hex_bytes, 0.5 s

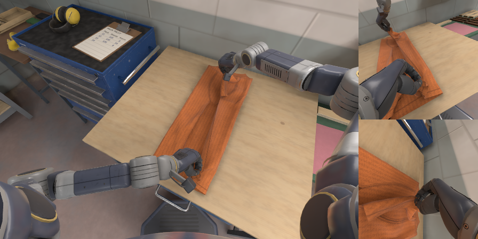R 228 544 611, 27 93 25, -64 -2 77, 0, tips 17 47 120, 18 61 126, 3 58 125, -12 52 122, -28 54 110. L 63 580 155, 36 91 -20, -52 2 -85, 0, tips 16 -46 121, 16 -60 126, 4 -57 125, -13 -52 122, -28 -53 109. Base. Head 0 57. Camera 774, 0 84 54, 100 0 0

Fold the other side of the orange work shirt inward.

8FF8D798A7E080473FFFF80980E80480080080080080080080080080080080080072181D8A97DB88B804FFF800800800800800800800800800800800800800800800800800800800800
